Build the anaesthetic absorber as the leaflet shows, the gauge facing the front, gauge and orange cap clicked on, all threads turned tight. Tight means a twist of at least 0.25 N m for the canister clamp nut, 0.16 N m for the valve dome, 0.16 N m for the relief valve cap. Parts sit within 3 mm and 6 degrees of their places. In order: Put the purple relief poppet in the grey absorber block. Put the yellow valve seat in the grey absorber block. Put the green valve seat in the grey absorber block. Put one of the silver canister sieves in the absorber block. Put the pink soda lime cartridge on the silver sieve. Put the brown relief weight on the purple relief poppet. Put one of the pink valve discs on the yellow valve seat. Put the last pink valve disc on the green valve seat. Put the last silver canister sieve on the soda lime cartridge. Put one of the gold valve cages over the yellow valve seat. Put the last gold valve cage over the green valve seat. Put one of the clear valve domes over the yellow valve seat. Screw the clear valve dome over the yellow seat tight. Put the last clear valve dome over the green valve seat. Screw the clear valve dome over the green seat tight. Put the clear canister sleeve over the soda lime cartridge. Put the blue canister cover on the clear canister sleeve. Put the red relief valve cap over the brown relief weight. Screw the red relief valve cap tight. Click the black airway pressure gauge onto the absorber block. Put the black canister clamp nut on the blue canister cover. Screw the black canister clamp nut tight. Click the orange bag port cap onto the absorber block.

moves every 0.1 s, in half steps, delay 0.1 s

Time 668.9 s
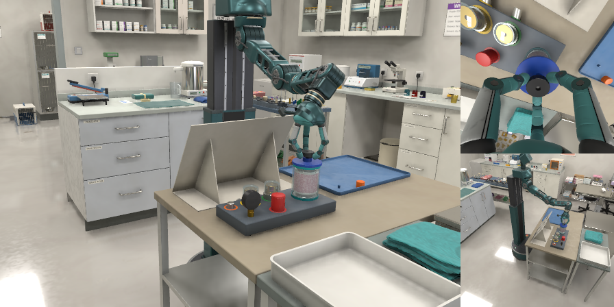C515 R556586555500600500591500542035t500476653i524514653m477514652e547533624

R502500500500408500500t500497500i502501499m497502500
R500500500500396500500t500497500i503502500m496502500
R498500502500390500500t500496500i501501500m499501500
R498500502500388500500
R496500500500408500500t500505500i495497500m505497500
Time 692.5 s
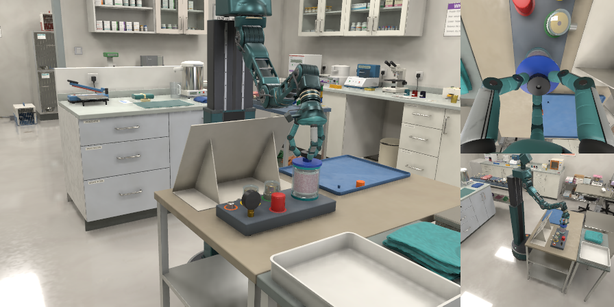C515 R557586555500600499492501600037t500476652i526515652m478513653e537552631

R498500500500548500500t500515493i479488491m523487489
R498500502500556500500t500520489i474485486m528484484
R498500504500558500500t500522488i473484484m529483482
R500498502500558500500t500524487i472483483m532481479
R502498500500558502500i473484483m533481478
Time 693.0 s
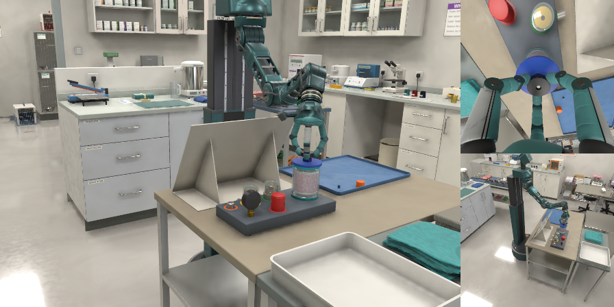C515 R556586555501600500530500595031t500478651i522513651m478513652e541549630

R502498500500558502500
R502498500500554500500
R502498500500540500500
R504498500500528502500
R500500500500492500500
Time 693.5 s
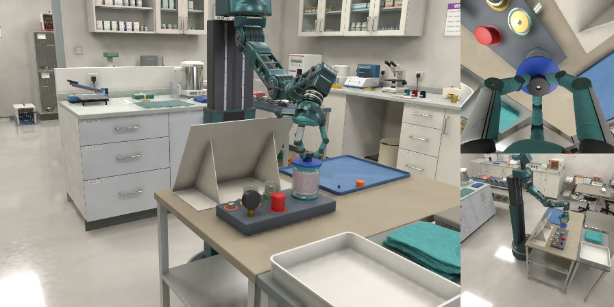C515 R556586555500600500566500575031t500479651i522512651m478513652e544543628

hold
hold
hold
Rt500522488m533480478
R502500500500506500500m533480478
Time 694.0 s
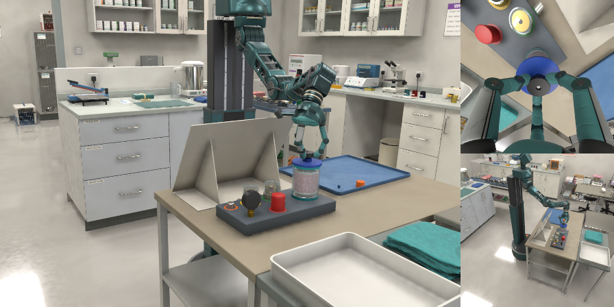C515 R556586555501600500565500576031t500479651i521512651m478513652e544544628

R504498500500514502500m533479478
R504498500500520502500m532479478
R504498500500520502500m532479478
R504498500500516500500m532479477
R504498498500512500500m533479477
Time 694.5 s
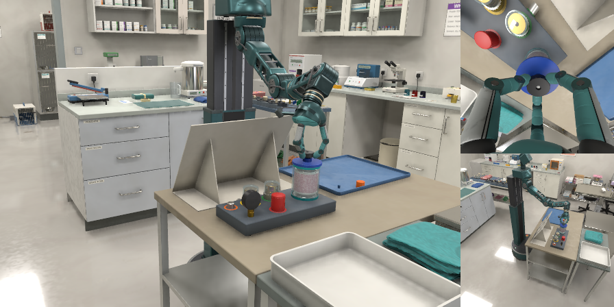C515 R556586555500600500572500569031t500479651i522512651m478513652e545542627

Rm532479477
Rm533479477
Rm533478477
R502500500500500500500m533478477
Rm533478477
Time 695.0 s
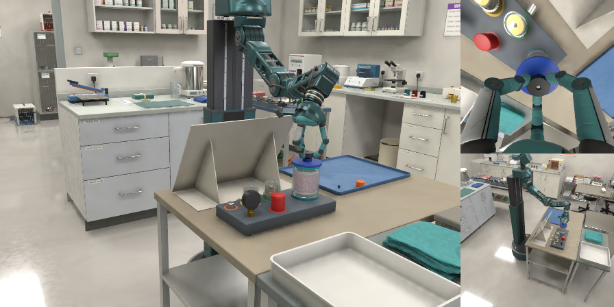C515 R556586555500600501573500568031t500479651i522512651m478513652e545541627

Rm532478477
Rm532478477
R500500500500500500500m532478477
Ri473485484m532478477
Rt499522489i473485484m532478477
Rt499522489i473485484m532478477
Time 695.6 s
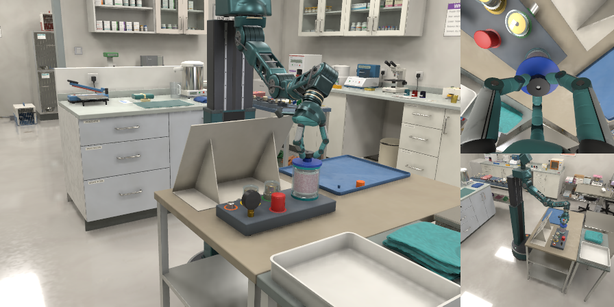C515 R556586555500600500571500571031t500479651i521512651m478513652e545542627

Rt499518491i478488488m527481483
R502500500t500507497i491495496m511492495
Rt500499500i500500501m500500501
Rt500499500i501501500m499500500
Rt500498500i501501500m499501500
Ri501501499m499501499
Rt500494500i504502500m496502500
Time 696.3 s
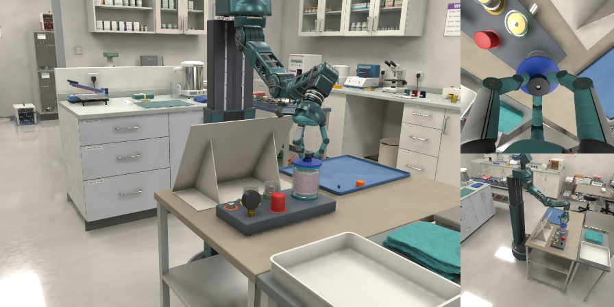C515 R556586555500600500572500570036t500476652i524514651m476514653e545542627

Rt500492500i506503500
Rt500492501i506504501
Rt500496501i503502501
Ri500500501
hold
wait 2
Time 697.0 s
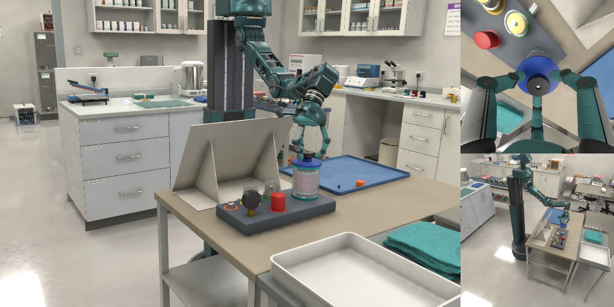C515 R556586555500600501572500569049t500467652i529517652m472516653e545541627

R502482500
R504464500t500497500i502501500m497502500
R512454507498498500500t500492500i507504500m492504500
R521456519500494500500t500487500i511506500m488507500
R540468536500490500500t500489500
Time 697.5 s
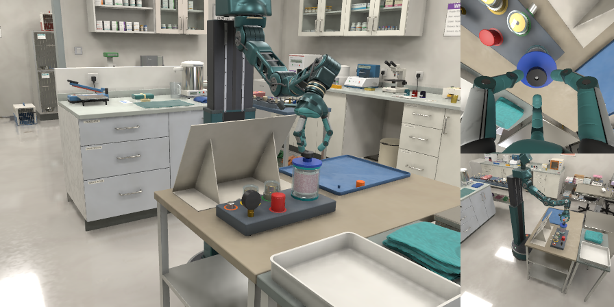C515 R558579556500600500571500570057t500463653i532519653m468518653e546540627

R557488553500486500500
R568508568500484500500
R572520574500482500500
R569526580502480500500
R565528584502480500500
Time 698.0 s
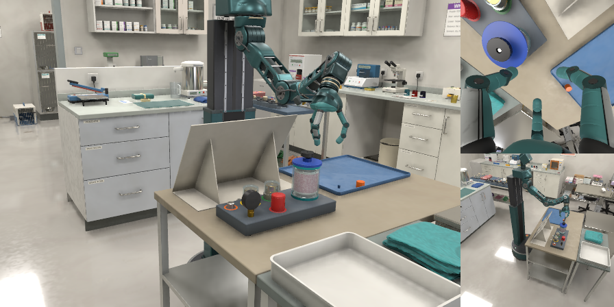C515 R574578572500600499561501579075t500454653i539523652m460523653e553549636

R561528586500480500500
R559528588500480500500
R555526591502480500500
R551526595502480500500
R544526597502478500500
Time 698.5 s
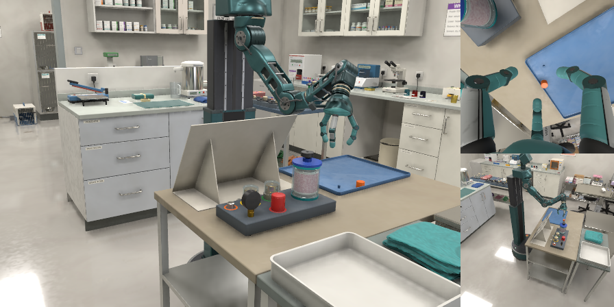C515 R589585596500600499545501589075t500454653i540523652m460523653e558560651

R538528598502478500500
R534528600500478500500
R530528602500478500500
R522526603502478500500
R516526603502478500500
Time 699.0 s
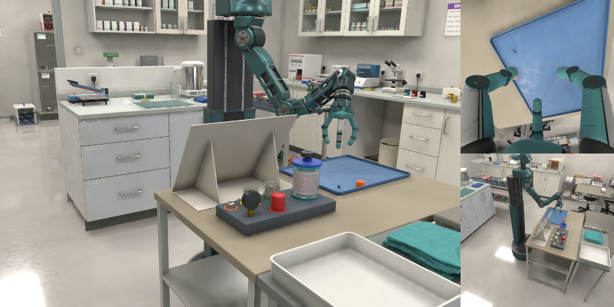C515 R599593622500600499526501597075t500454653i540523652m460523653e558570669

R512526605502476500500
R506528607502474500500
R498528606502474500500
R492526604500476498500
R484526603500476498500
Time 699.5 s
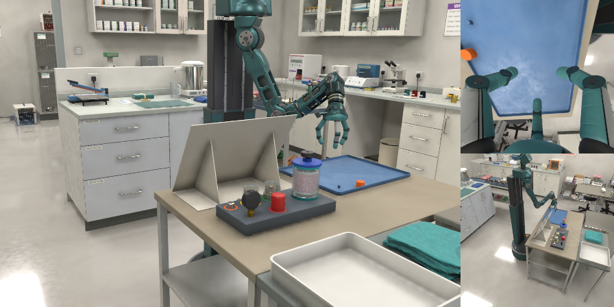C515 R600600651500600499503501600075t500454653i540523652m460523653e551578685

R478528603502474500500
R470528600502472502500
R464528598502472500500
R456530594502472500500
R453536585502472500500
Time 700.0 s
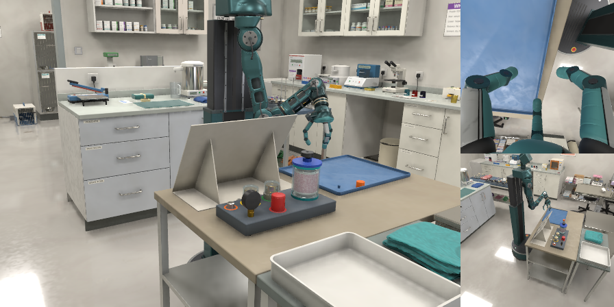C515 R594607675500600499481501598075t500454653i540523652m460523653e535584696

R458542568502478500500
R467546548502484500500
R480544527502490500500
R489538511502494500500
R496522504
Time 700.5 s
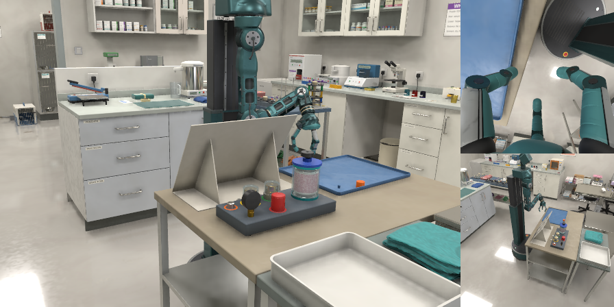C515 R584618692500600500463501593075t500454653i540523652m460523653e519586697

hold
hold
hold
R500508500
R500516500
R500526500
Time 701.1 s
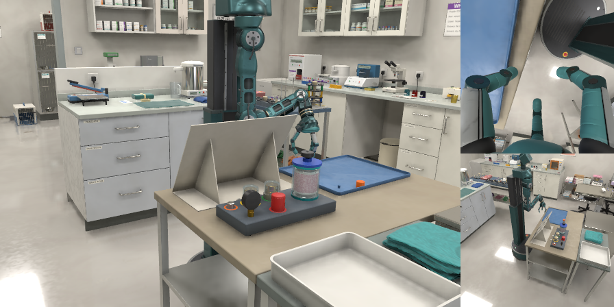C515 R584621692500600500462500593075t500454653i540523652m460523653e516586697

R500530500
R500524500
R500516500
R502508496
R504502492
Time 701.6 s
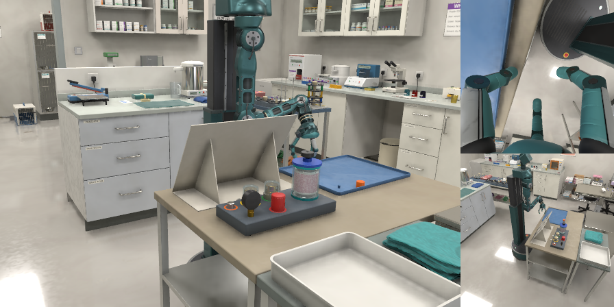C515 R584627692500600500462500593075t500454653i540523652m460523653e515586696

R507500490
R507500488
R509500482
R513500477
R518500471t500498500
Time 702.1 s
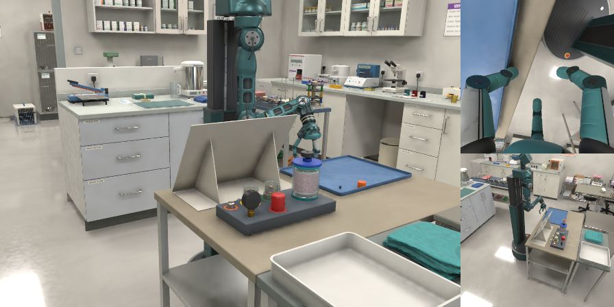C515 R586627688500600500462500593074t500455652i540523652m460523653e516586697

R522500465
R526500459
R529498454
R529498456t500497500
R526500461
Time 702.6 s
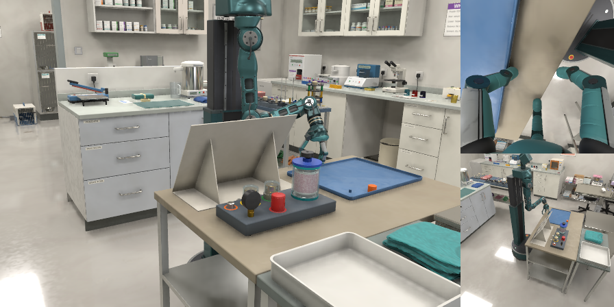C515 R592627678500600500462500593075t500455652i540523652m460523653e521586697

R520500469
R514500475
R511500483
R507500488
R500498500
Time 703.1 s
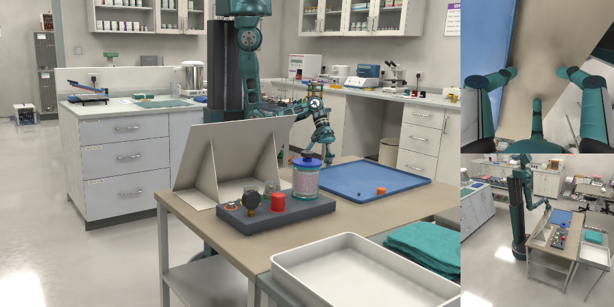C515 R597627671500600500462500593076t500453652i540523652m460523653e526585696

R496498508t500499501
R496498508
Rt500501500
hold
hold
R500484498t500501500
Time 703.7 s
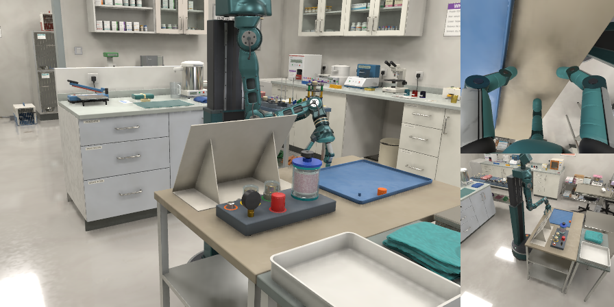C515 R596627672500600500462500593076t500453653i540523652m460523653e526585696

R502466494
R507446482
R512434465500498502500
R521434441500496502500
R531442422500496500500t500503500i498499500m503499500
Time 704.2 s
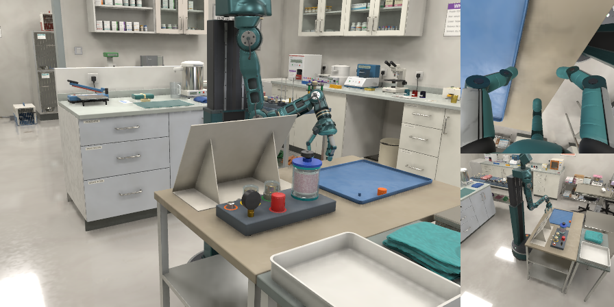C515 R598616668500600500462500592075t500454653i540523652m460523653e531585695

R533454408500494500500t500509500i493496500m507496500
R536466400t500512500i490494500m511494500
R536476398498494500500t500512500i490494500m511494500
R536482398498494500500t500502500i498499500m502499500
R536484398500494500500t500509498i490494497m510494497
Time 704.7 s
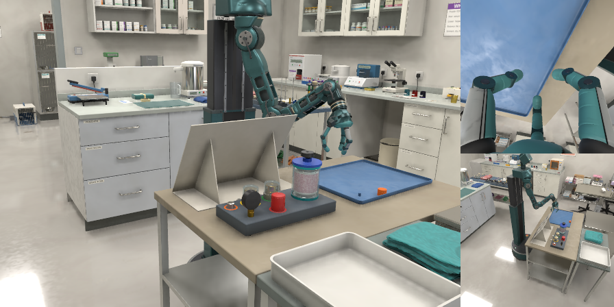C515 R605606647500600500458499591058t500463653i533519653m467519653e547580684

R538486398500494498500t500503500i498499500m502499500
R538486398498494498500t500504500i496498500m504498500
R536486398t500505498i493496498m507496498
R536486398498496498500t500516494i480488491m521488491
R538486398498494498500t500502500i498499500m503498500
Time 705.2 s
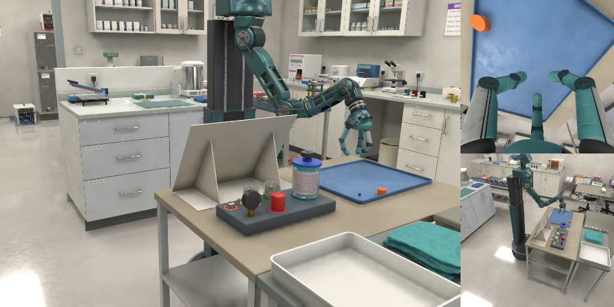C515 R616601617499600500453499588041t500471652i525515652m475514652e559569667

R538486398498494500500t500495503i506503503m494503503
R538486402498494500500t500490504
R533488414
R528490428498496498500
R521492447
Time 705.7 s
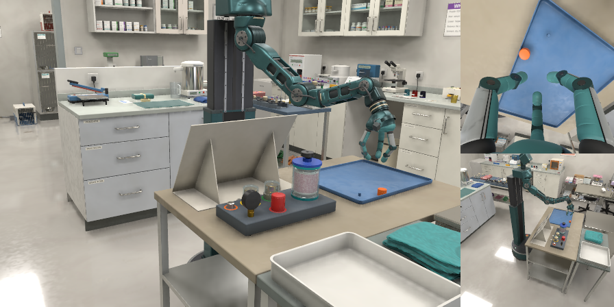C515 R625598592499600500449499586039t500472653i524514652m477514652e569550650

R516494463498498498500
R509498482500498498500
hold
R500500500
R500500500
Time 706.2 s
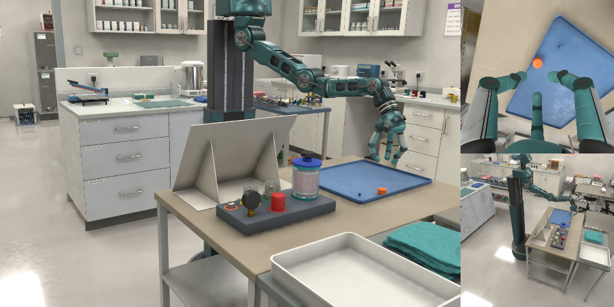C515 R629596582500600500447500585041t500471653i525515652m475514653e573538643

hold
R500510500e500510502
R500524500e500524500
R500540500e500538500
R500552500e500544500
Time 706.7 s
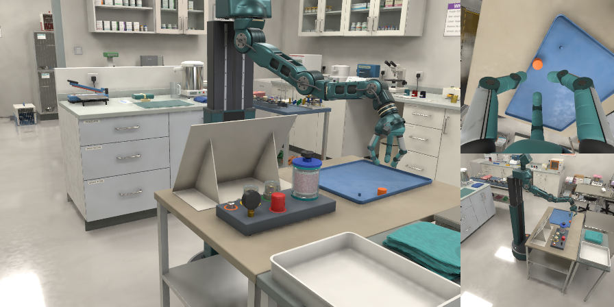C515 R629600582500600500447500585041t500471653i525515652m475514653e573540643

R500552500e500544500
R500546500e500542500
R500542500e502540500
R500540500e500540500
R500538500e500542500
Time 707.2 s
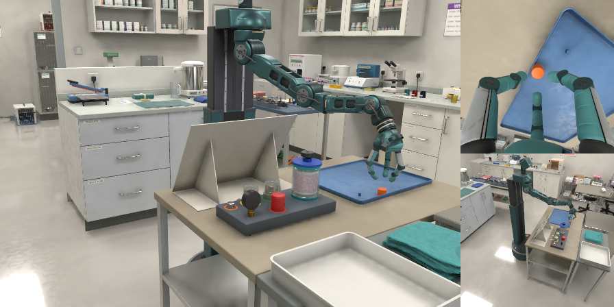C515 R629613582500600500447500585041t500471653i525515652m475514653e573551643

R500532500e500544500
R500518500e500532500
hold
hold
hold
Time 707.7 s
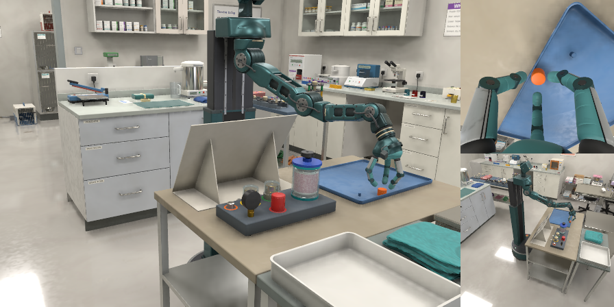C515 R629618582500600500447500585041t500471653i525515652m475514653e573560643

hold
R500508500
R498516498
R498524498
R500526500
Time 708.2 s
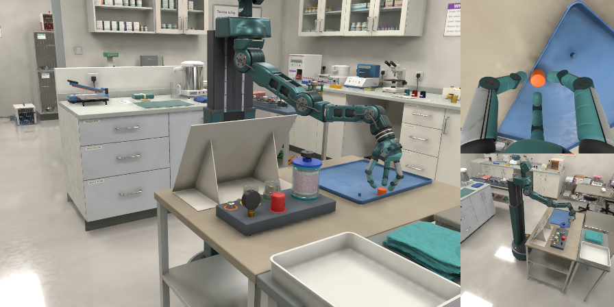C515 R629620581500600500447500585041t500471653i525515652m475514653e573560643

R500520500
R500512500t500503500i498499500m503498500
R500506500t500509500i493496500m508496500
Rt500513500i490494500m511494500
Rt500511500i490494500m507496500
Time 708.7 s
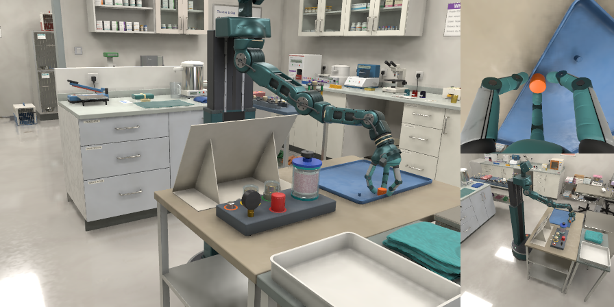C515 R629624582500600500447500585036t500474653i524514653m477513653e573559643

Rt500503498i496497498m505497497
R500502500t500506495i489494493m511494493
Rt500511493i484491490m517490490
Ri484491491
hold
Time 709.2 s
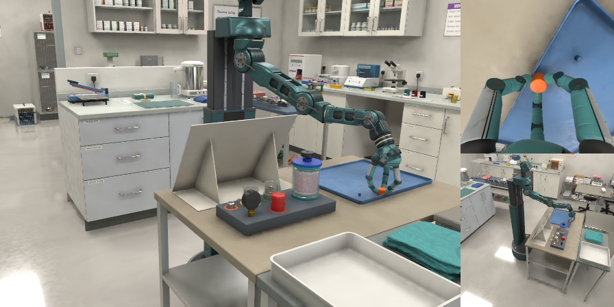C515 R629625582500600500447500585024t500481651i519511652m482510652e573559642

Rt500509496
hold
R500498500t500513494i480489489m520489489
R500484500t500522487i469482478m531483478
R498464500t500528483i463479470m537479470
R494440502500502500500i462479469
R488422501
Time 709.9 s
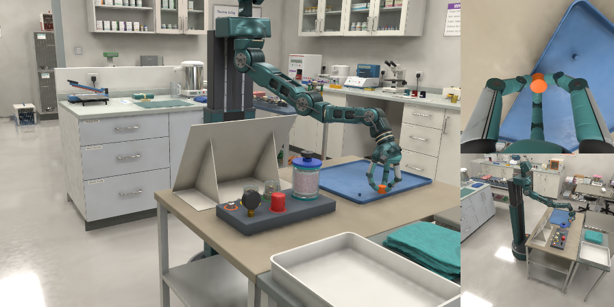C515 R629621581500600500447500585023t500482650i519511652m483510651e573560643

R482406503500504502500
R476396505500508502500m537480470
R470390506500510500500
R466390506500510500500
R462392506502510502500
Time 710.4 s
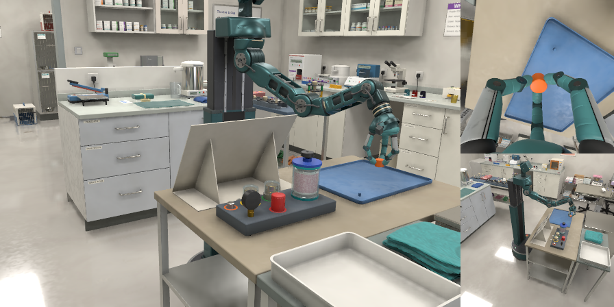C515 R624596582500600499452501588022t500482650i519511652m483510651e571561642

R460394506502512502500
R458392506502512500500
R456394505502512500500i462479469m537480470
R458396506500512502500i462479469m537480470
R460398506500512502500i462479469m537480470
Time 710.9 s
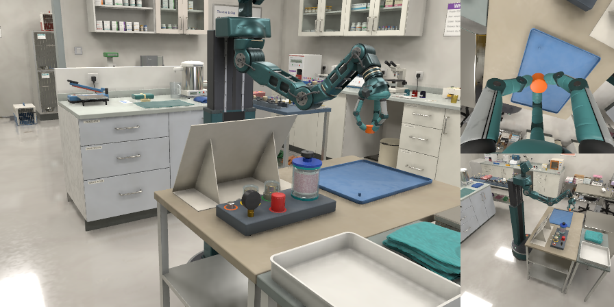C515 R613567584501600500461501592022t500482650i519511652m483510651e572553638

R464408506502512502500i462479469m537480470
R468422504502510500500i462479469m537480470
R476442505500508500500i462479469m537481470
R484460503t500526484i462479469m537481470
R492480502i462479469m537481470
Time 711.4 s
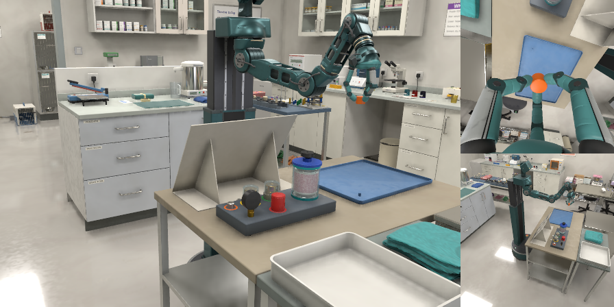C515 R604545585500600499470501595022t500482650i519511651m483510651e572540633

Ri462479469m537481470
R500500500i461479469m537481470
Ri461479469m537481470
Ri461479469m537481470
Ri461479468m538481469 B500500497
Ri461479468m538481469 B499500491
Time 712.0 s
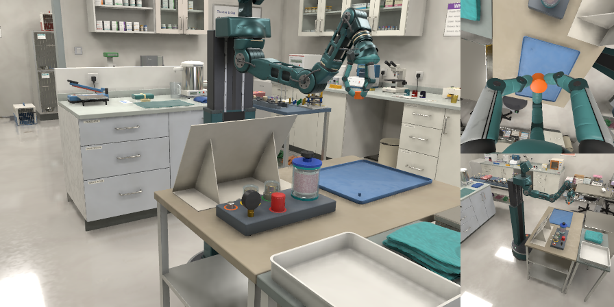C515 R603542586500600500471500596022t500482650i519511652m483510651e572538633

Ri461479468m538481469 B498500483
Ri461479469m538481470 B497500476
R496500500500502500500i461479468m538482469 B497500470
Rt500526485i461479468m538482470 B496500465
R498500498i461479468m538482470 B496500459
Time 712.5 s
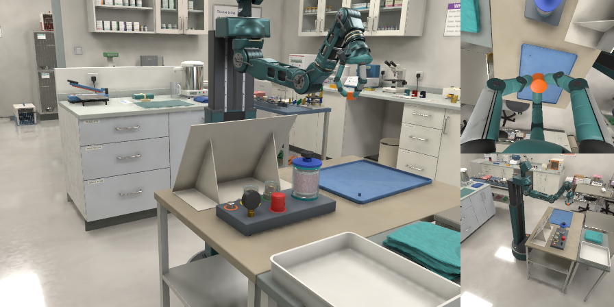C515 R593542581500600499478500597022t500482650i519511652m483510651e566538630

Ri461480468m538482470 B495500453
Ri461480468m538482470 B494500447
Ri461480468m538482470 B493500442
R498498502i461480468m538482470 B493500437
Ri461480468m538482470 B493500432
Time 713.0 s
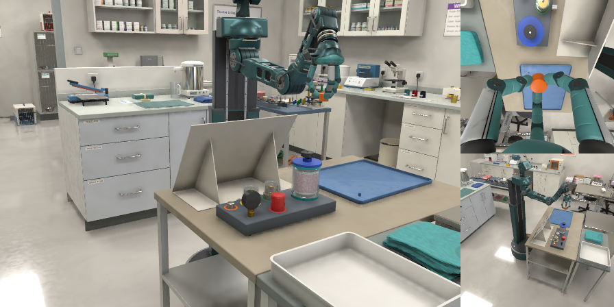C515 R567542570500600500496500600022t500482650i519511651m483510651e549538624

R498500500i461480468m538482470 B493501428
Ri461480468m538482470 B492501425
R498500500i461480468m538482470 B491501422
Ri461480468m538482470 B491501419
Rt500525485i461480468m538482470 B491501417
